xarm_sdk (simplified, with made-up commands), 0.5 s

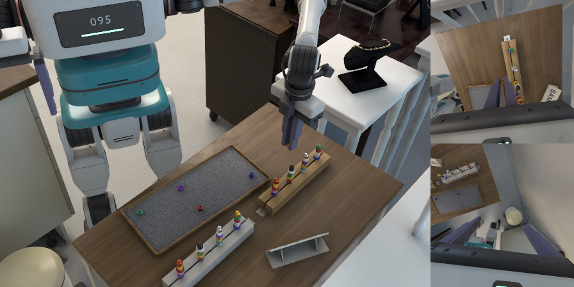R 425 -200 384, 0 0 -100, 0 -100 0, 128. L 421 399 117, 0 0 -100, 91 41 0, 12. Camera 1153 -35 966, -66 21 -72, 30 95 0
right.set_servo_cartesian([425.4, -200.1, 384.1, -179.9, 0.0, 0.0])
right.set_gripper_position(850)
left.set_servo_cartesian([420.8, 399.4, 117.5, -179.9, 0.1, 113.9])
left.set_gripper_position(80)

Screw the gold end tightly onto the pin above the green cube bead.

right.set_servo_cartesian([425.5, -200.1, 384.0, -180.0, 0.0, -0.1])
left.set_servo_cartesian([423.6, 476.8, 114.0, -180.0, 0.0, 135.2])
left.set_gripper_position(54)
